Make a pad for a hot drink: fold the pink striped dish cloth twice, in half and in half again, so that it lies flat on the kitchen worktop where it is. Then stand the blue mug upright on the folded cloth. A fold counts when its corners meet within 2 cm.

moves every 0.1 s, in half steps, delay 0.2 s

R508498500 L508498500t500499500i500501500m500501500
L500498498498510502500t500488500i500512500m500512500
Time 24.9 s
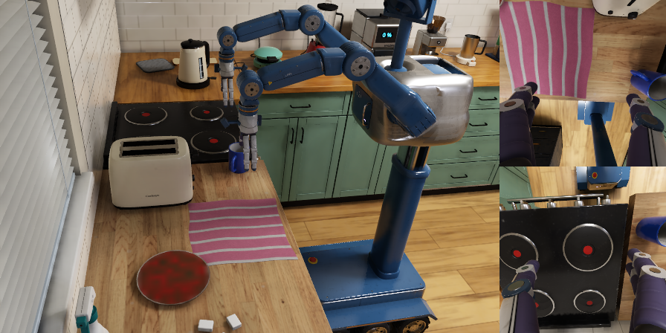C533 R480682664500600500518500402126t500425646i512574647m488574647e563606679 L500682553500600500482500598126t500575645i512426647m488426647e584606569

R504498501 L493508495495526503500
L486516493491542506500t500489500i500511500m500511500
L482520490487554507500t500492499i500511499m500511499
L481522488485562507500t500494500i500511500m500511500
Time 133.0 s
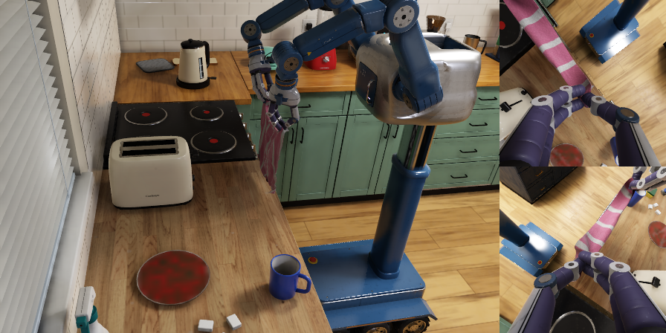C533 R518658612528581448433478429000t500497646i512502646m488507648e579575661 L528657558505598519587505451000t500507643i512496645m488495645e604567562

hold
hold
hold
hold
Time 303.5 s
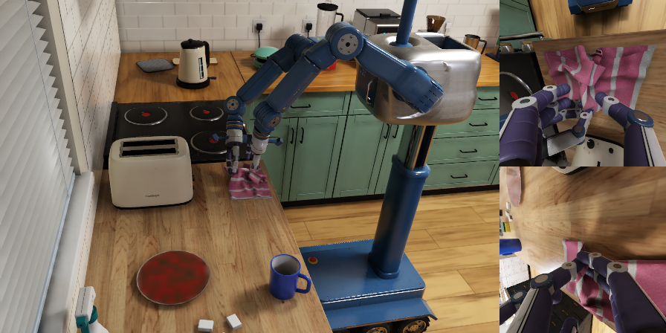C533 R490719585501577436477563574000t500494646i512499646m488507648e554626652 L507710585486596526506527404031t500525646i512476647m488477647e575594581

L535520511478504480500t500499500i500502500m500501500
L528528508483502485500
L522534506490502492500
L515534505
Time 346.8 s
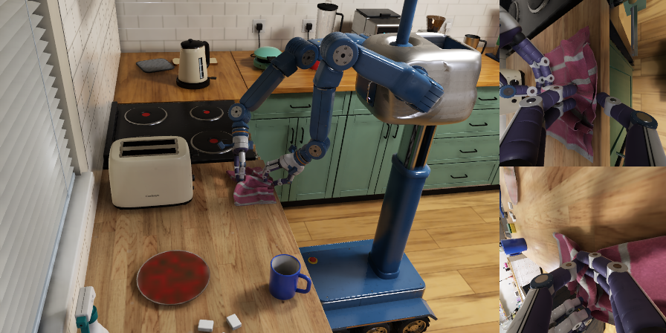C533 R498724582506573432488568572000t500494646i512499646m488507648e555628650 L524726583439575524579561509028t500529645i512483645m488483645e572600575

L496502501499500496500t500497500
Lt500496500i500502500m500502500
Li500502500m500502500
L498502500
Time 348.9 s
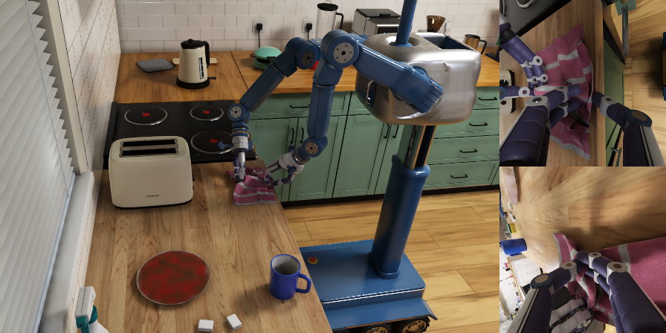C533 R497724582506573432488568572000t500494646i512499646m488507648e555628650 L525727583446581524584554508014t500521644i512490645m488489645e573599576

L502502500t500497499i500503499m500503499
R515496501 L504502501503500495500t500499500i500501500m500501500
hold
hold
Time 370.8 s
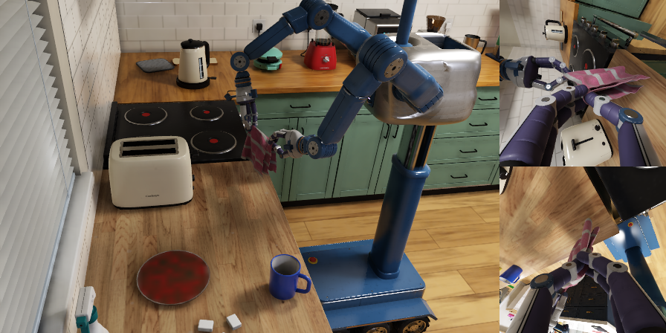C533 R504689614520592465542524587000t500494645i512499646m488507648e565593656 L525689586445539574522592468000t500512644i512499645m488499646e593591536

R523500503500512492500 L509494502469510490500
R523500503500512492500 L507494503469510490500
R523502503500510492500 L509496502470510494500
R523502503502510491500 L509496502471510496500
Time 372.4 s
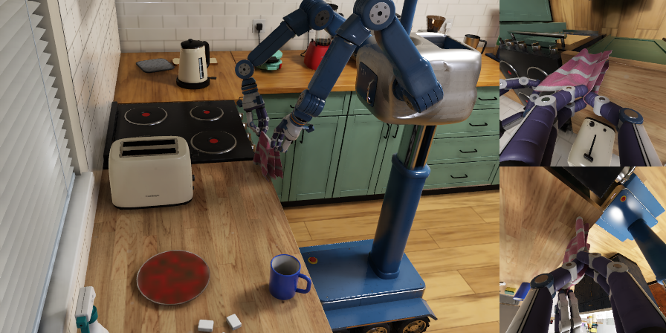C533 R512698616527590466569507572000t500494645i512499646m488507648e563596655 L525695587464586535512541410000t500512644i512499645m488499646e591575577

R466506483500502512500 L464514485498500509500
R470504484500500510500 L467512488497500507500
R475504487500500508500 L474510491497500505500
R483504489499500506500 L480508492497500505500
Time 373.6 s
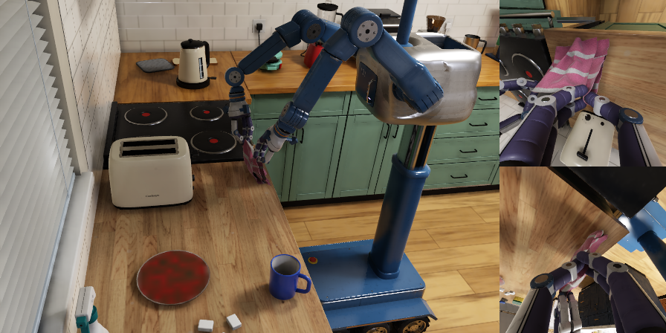C533 R498702610518593468569512572000t500494645i512499646m488507648e559605655 L512701581459585533509539409000t500512644i512499645m488499646e585581571

L506500507
R513500502
hold
hold
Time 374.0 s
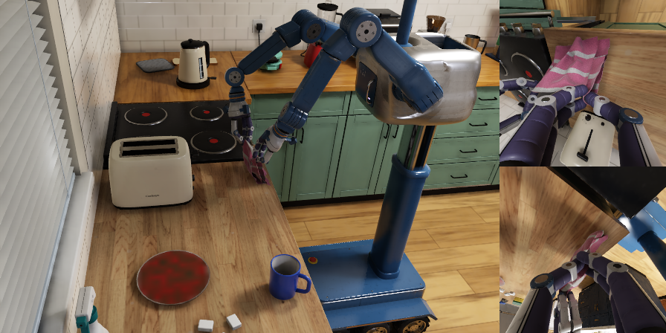C533 R498702610517593468569512571000t500494645i512499646m488507648e559605655 L512701581459585533509539409000t500512644i512499645m488499646e584582572

L507502503
R504504497498498502500 L502506502502496502500
R495512495498496509500 L498514500502492502500
R489518494497494513500 L492520502502490500500
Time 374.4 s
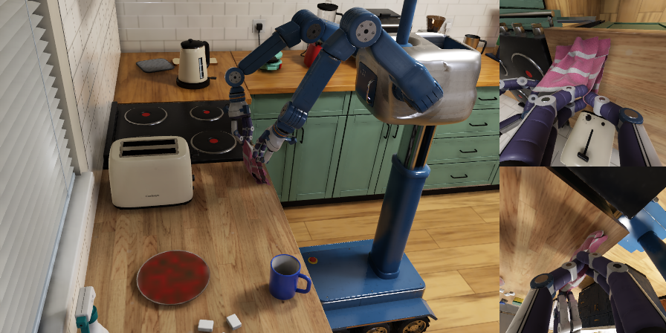C533 R498702610518593468569512571000t500494645i512499646m488507648e559605655 L512701582459585533509539409000t500512644i512499645m488499646e584582572

R484520491497494515500 L488524500502490500500
R482520491497494515500 L488524500502488500500
R482522491497494517500 L490526500502488500500
R484524493497496517500 L488526500500490502500
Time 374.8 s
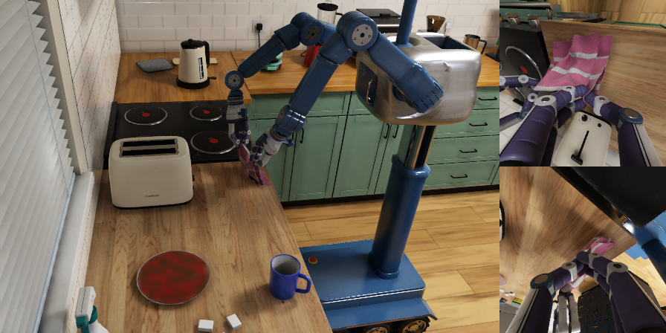C533 R494706609511594467566518573000t500494646i512499646m488507648e558608654 L509704581457585531515541410000t500512644i512499645m488499646e582585572

R488526492499498515500 L488528500500492502500
R491528494498500513500 L488530500
R493528495500500512500 L487530498500498500500
R498526498500500510500 L492528500
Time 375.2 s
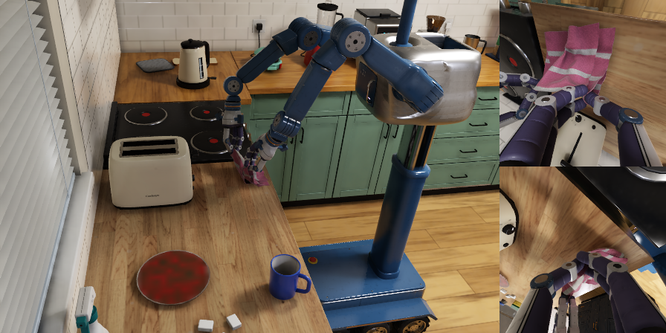C533 R487712607500594466561527575000t500494646i512499646m488507648e556613654 L504711580455585528522541412000t500512644i512499645m488499646e577592572

R502520500500500508500 L496520501
R509512502 L502510502
R515504501
R517500503
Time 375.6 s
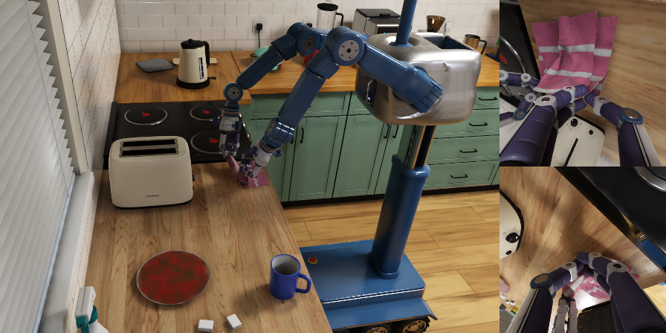C533 R483717606493594466559531575000t500494646i512499646m488507648e555617653 L500716579455585528523541412000t500512644i512499645m488499646e574596572

hold
hold
hold
R522504506
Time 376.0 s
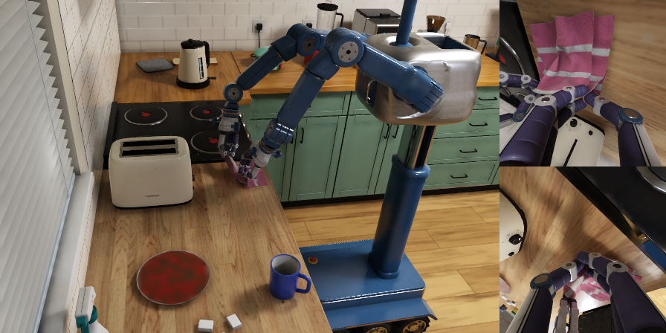C533 R483716606492594466559532574000t500494646i512499646m488507648e555617653 L500716579455585528523541412000t500512644i512499645m488499646e574596572

R522506508
hold
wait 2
R516512501500500500500 L504508501503500504500
R510520498499500504500 L495516497505502503500
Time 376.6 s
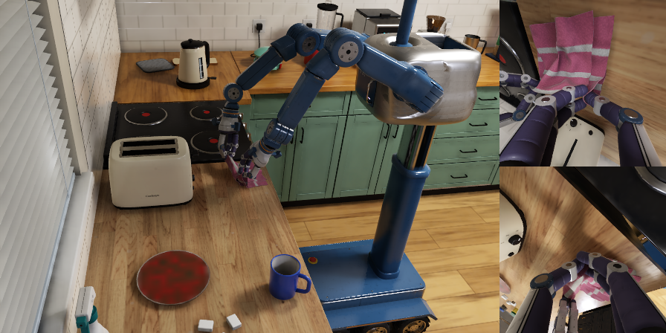C533 R483717606492594466559532574000t500494646i512499646m488507648e555617654 L500716579455585528523541412000t500512644i512499645m488499646e574596572

R505528495497502507500 L490524492507502505500
R501530494498502509500 L487526488507502507500
R503530493497504507500 L488526490507506507500
R505524495497506505500 L490522490506508507500
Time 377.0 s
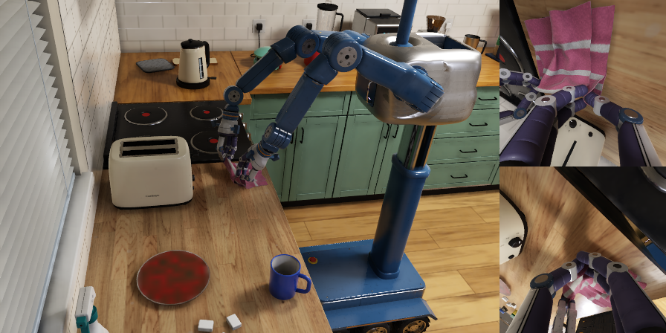C533 R481719605488593465558535574000t500494646i512499646m488507648e555619653 L497718578454583530521544413000t500512644i512499645m488499646e573600569

R510520498 L493518493506506507500
R515518501498502502500 L497514495503504505500
R519512504500502500500
L506500501
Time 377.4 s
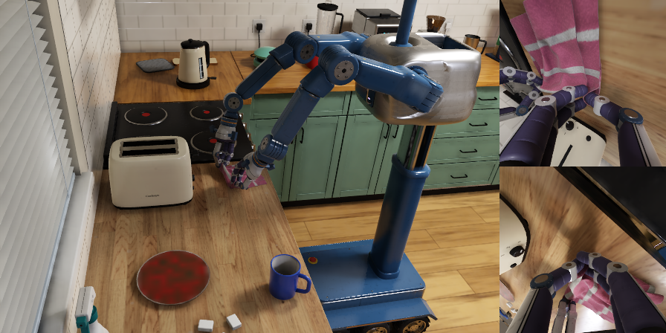C533 R477724603482592464559539571000t500494646i512499646m488507648e554625653 L493724575452580537516549414000t500512644i512499645m488499646e570609563

L509498502500500502500
hold
hold
Li500501500m500501500
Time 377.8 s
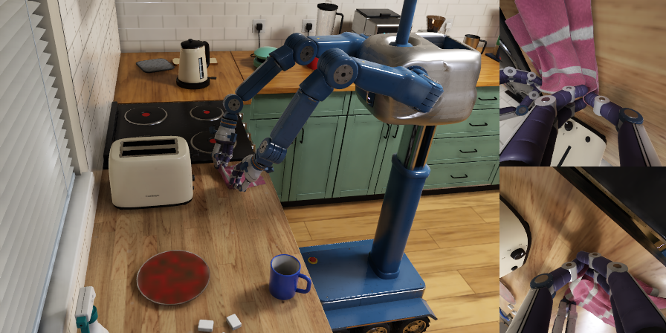C533 R476725602480591465559540570000t500494646i512499646m488507648e554625653 L492724575451579537514549414000t500512644i512499645m488499646e570609562

R528510508t500507496i500498498m500492496 Lt500511504i500485505m500485504
Rt500496499i500510500m500503498 Lt500537506i500461508m500454506
Rt500488500i500516501m500510499 L509498504t500553502i500436501m500436501
Rt500486500i500517501m500512499 Lt500548498i500445498m500446498
Lt500543494i500462494m500466494
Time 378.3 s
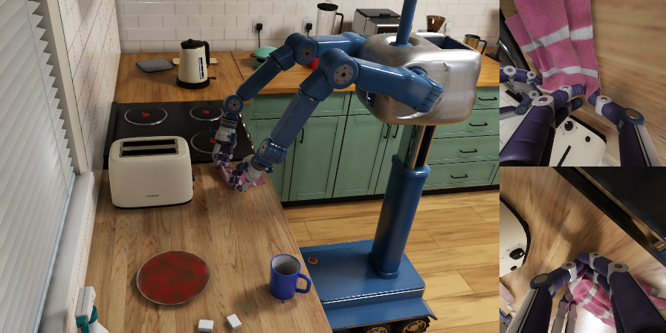C533 R477725603480592465559540570000t500493645i512501646m488507647e554625653 L492725574451579537514549414019t500523648i512487650m488486650e570609563

Rt500495500m500505500 Lt500540491
Rt500499500 Lt500540488
Lt500541486m500497499
Lt500539485i500499499
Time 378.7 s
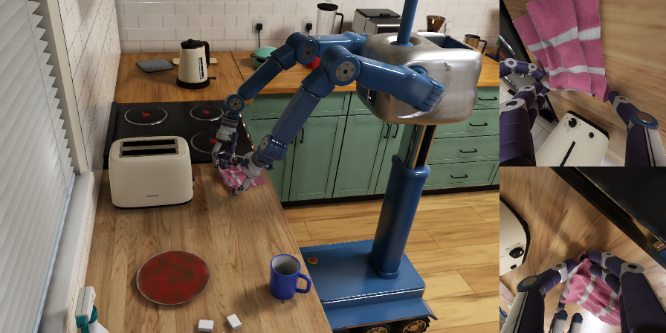C533 R477725603480591464559540570020t500480645i512517647m488518646e554625653 L492722575450579536513548413100t500550650i512432648m488432648e571608563

hold
Lt500532486
hold
Lt500527489
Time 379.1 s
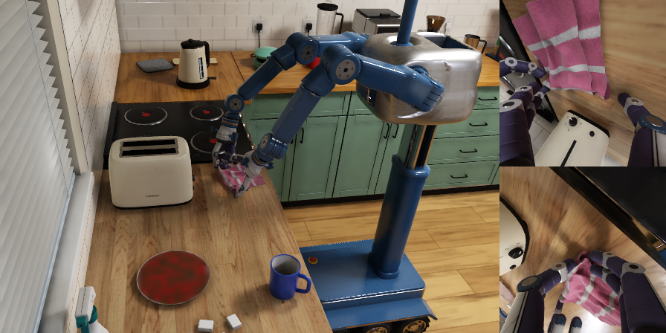C533 R478725603480591464559540570021t500480645i512518647m488518646e554625653 L492721575450579535513547413117t500564646i512430647m488430647e571607563

Lt500524491
Lt500523492
Lt500522493
Lt500521494
Lt500520495
R518510500 Lt500519495
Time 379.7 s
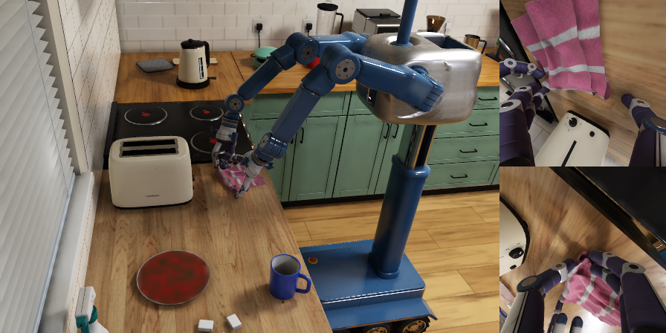C533 R477725603480591464559540570021t500480645i512518647m488518646e554625653 L492721575451580535513546412120t500566644i512430646m488430647e571607564

hold
Lt500519494
L508526498t500520494
R518510500 L507524496
L509524494
R518508498 L509522494t500522492
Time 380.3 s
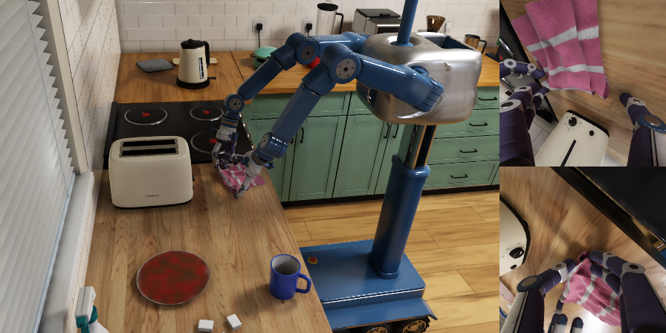C533 R477724603480591464559540570021t500480645i512518647m488518646e554625653 L493721575451580534513546412118t500565648i512430646m488430647e571607564

R518504498 L511516492t500523491
R518498500 L513510491t500525490
R518490500 L513500491t500524489
R521482502 L511490494505498493500t500520490
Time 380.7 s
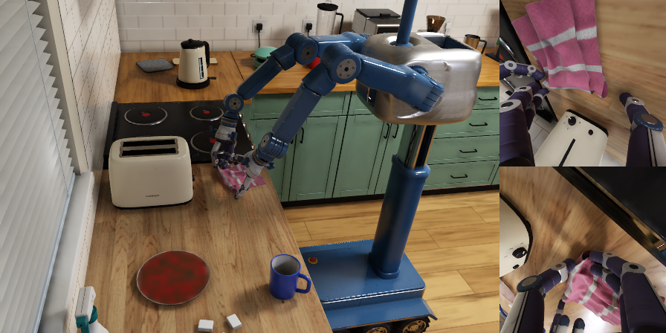C533 R476724603480591464559540570021t500480645i512518647m488518646e554625653 L493721574451580535513546412121t500567647i512430646m488430647e571606563

R524476505 L507478496500496488500
R529476510 L506464501493496485500t500496502
R529472512499498496500 L507458505491496484500t500486507
R531476512 L507460507488494482500t500484507
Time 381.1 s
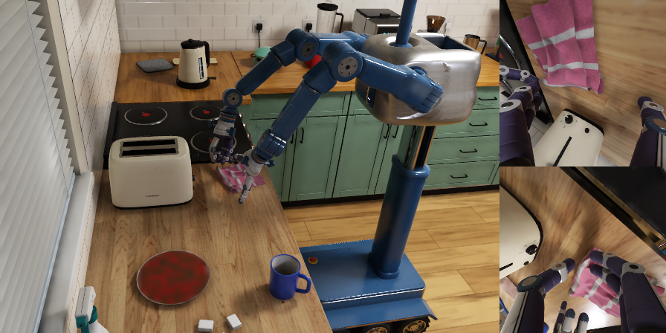C533 R475718602480591465559540570021t500480645i512518647m488518646e555621652 L494718572456583533518545412126t500589637i512430646m488430647e573603563

R529484510500500498500 L505468503488494482500t500489505
L502482502
Lt500498501
L507500503500500500500
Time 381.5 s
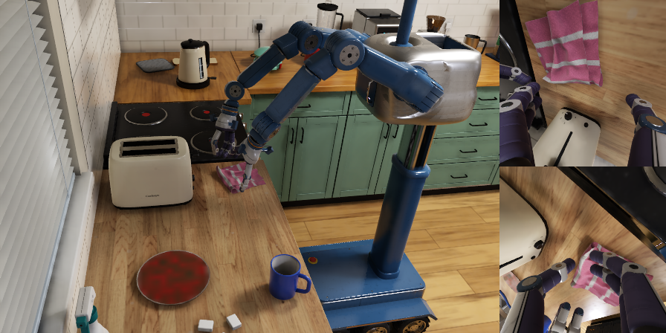C533 R477712603480591464559540570021t500480645i512518647m488518646e557614652 L494710572466591524526534410126t500573645i512430646m488430647e574598568

R517502503 L507500503
R517500505500498498500
hold
R518502500499500496500 L507498503502500500500
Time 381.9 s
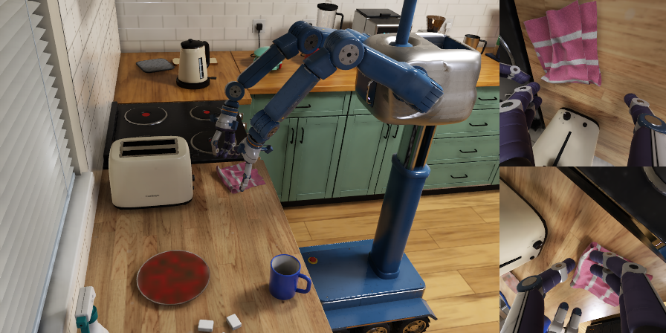C533 R477712603480591465559540570021t500480645i512518647m488518646e557614652 L494711572466591524527533410125t500572645i512430646m488430647e574597569

R522508496496508493500 L513500503499498496500
R525512493491516487500 L521502502494496491500
R529514490488522482500 L527504503491496487500
R529514490485526478500 L531504504489496488500
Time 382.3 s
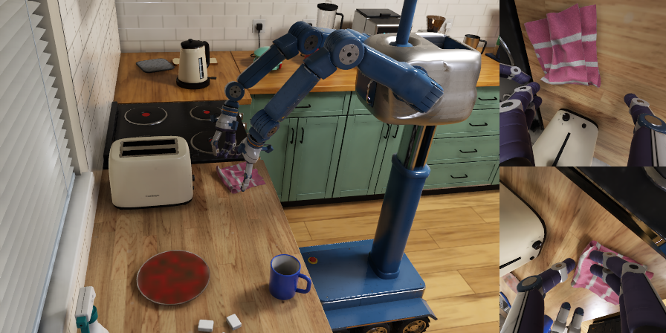C533 R478713602481591464563539567021t500480645i512518647m488518646e557614652 L495711572468592523528532410125t500572645i512430646m488430647e574597569

R529520492487528478500 L533504503489494488500
R529526492488526480500 L533504503489494486500
R523532493493520487500 L531504504491494484500
R515538495497514495500 L531504504491494484500
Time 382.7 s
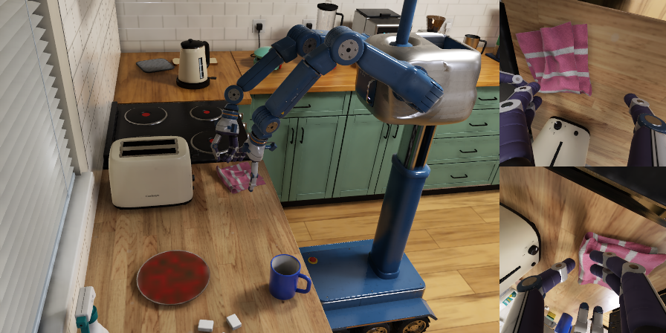C533 R480716600486590459579535550021t500480645i512518647m488518646e556617652 L501712572476596514535522409125t500572645i512430646m488430647e575596573

R503532493496508503500 L533504503489494486500
R496522491492504510500 L531504502489494486500
R496518493490502512500 L533504503491494486500
R503518495492502510500 L531506504491496486500
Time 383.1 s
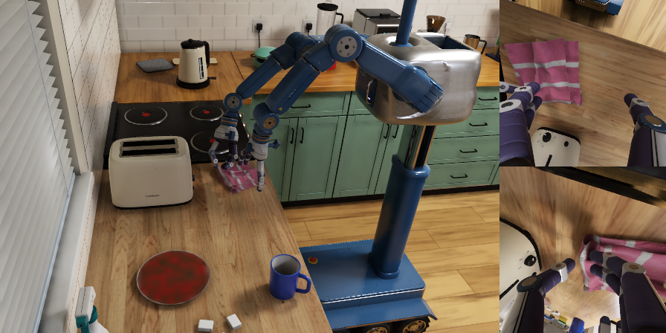C533 R477722597482588457583537541021t500480645i512518647m488518646e554625652 L507714572488599505541510409125t500572645i512430646m488430647e575595578

R510516498495500507500 L531508504491496484500
R516514501 L527512505491494486500
L521522504492496489500
R524502505 L517530503
